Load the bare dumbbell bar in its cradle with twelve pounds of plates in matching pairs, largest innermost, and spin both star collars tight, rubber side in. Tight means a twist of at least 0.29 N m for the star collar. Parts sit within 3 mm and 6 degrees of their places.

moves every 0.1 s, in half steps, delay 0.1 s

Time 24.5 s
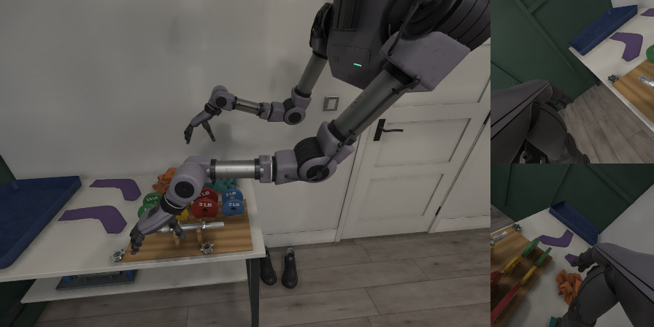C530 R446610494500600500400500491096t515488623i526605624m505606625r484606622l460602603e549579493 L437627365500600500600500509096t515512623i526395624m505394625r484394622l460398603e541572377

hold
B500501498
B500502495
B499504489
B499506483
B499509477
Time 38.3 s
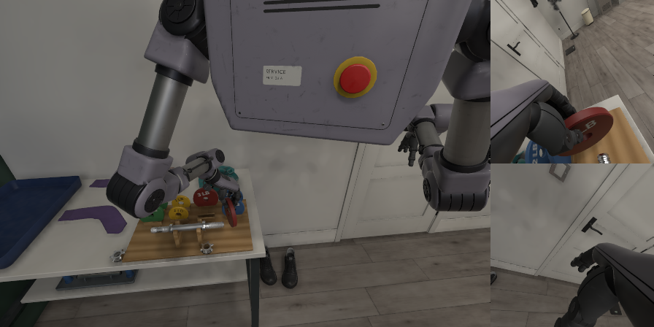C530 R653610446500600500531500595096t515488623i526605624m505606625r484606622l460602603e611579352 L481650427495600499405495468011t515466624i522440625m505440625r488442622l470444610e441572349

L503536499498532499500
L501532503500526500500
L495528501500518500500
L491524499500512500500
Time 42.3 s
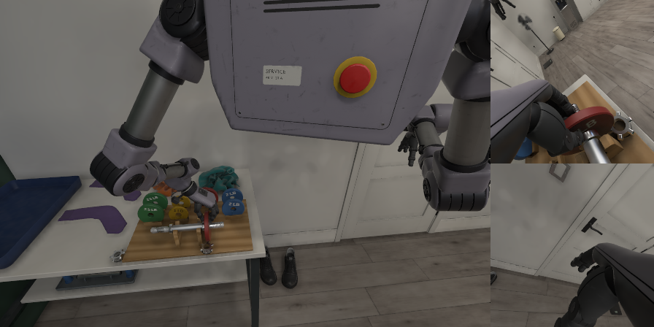C530 R653610446500600500531500595096t515488623i526605624m505606625r484606622l460602603e611579352 L457665424494600500400494497016t515468624i522437626m505438626r488439622l470443610e427568362

Lt500505500i500496499m500495499r499494500l499494500
Lt500504500i500496499m500495499r499493500l499494500
Lm500497499r500496500l499493500
Li500500501m500500501r500499500l499496500
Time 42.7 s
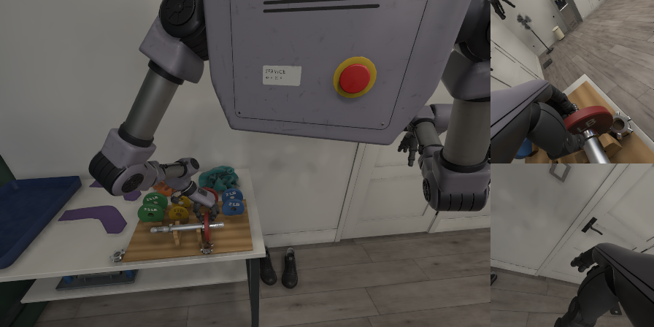C530 R653610446500600500531500595096t515488623i526605624m505606625r484606622l460602603e611579352 L456665424493600500400493497025t515472624i522433625m505433625r487433622l468436610e427567361

Li500501501r500501500
Li500502500
L500484500t500504501i500497500m500497500r500497500l499496500
L500454500
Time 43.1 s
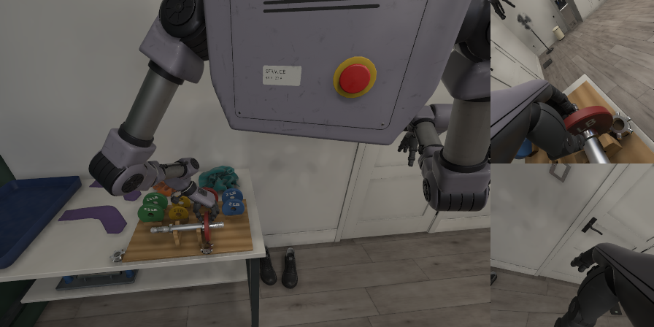C530 R653610446500600500531500595096t515488623i526605624m505606625r484606622l460602603e611579352 L456664424493600500400493497025t515473624i522434625m505433626r487433622l468433610e427567361

L499442506500494500500t500503500
L498448515497480501500t500504500i500496500m500496500r500495500l499496500
L498464524497470501500t500505500i500495500m500495500r500495500l499495500
L495478532499466502500
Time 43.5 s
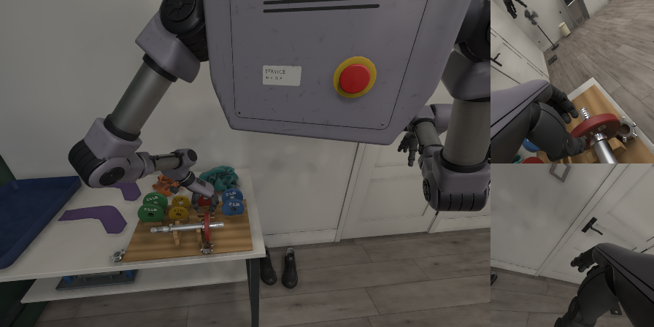C530 R653610446500600500531500595096t515488623i526605624m505606625r484606622l460602603e611579352 L456653426493600499401493487034t515478625i523429626m505429626r487428622l467428610e419561360

L494490534499464502500
L494496538497464501500
L492498542497464501500
L494500543499464502500
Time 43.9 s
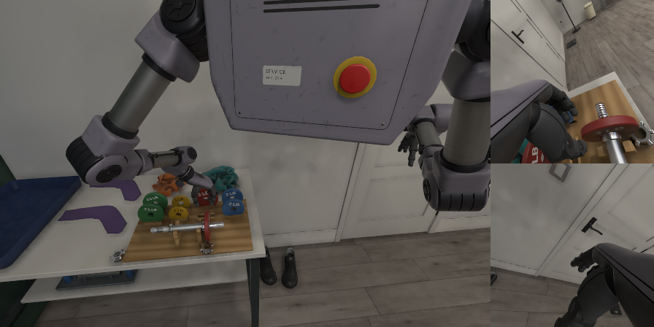C530 R653610446500600500531500595096t515488623i526605624m505606625r484606622l460602603e611579352 L455651432493600495407491464041t515481625i523425626m505425626r487425622l466425610e417560361

L495500541499464502500
L495500541498462503500
L494500543500462504500
L493500540501464503500
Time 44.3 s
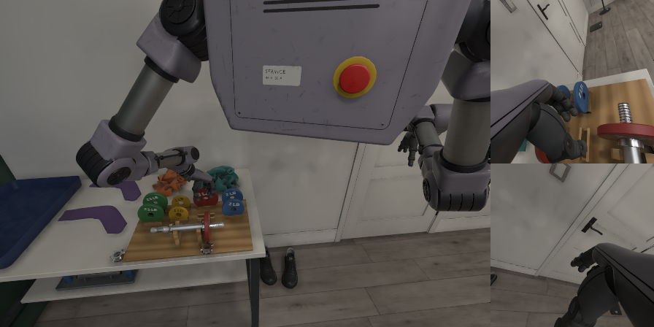C530 R653610446500600500531500595096t515488623i526605624m505606625r484606622l460602603e611579352 L453651443493599491423489437041t515481625i523425626m505425626r487425622l466425610e420563363

L493500540499464502500
L493500540498464503500
L494500543498464503500
L493500540498464503500
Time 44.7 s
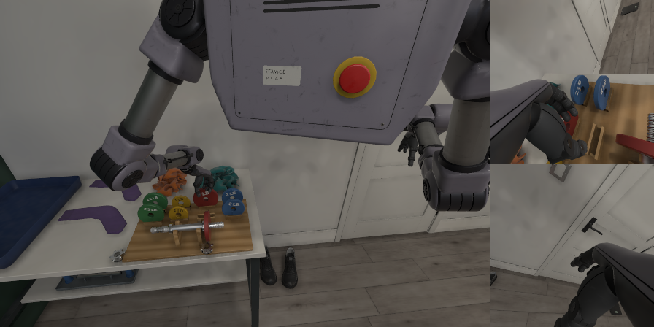C530 R653610446500600500531500595096t515488623i526605624m505606625r484606622l460602603e611579352 L451651452495599488444487418041t515481625i523425626m505425626r487425622l466425610e425567365

L493500540498464503500
L493500540499464502500
L492500542499464502500
L493500540498464503500
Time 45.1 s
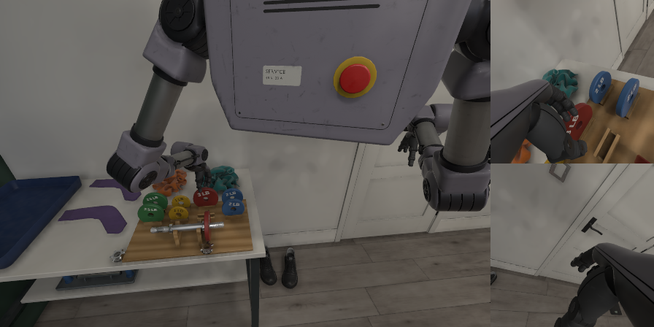C530 R653610446500600500531500595096t515488623i526605624m505606625r484606622l460602603e611579352 L450651459497599485465485407041t515481625i523425626m505425626r487425622l466425610e431571369

L495500541498462503500
L493500540498464503500
L492500537498466503500
L494502534501470503500
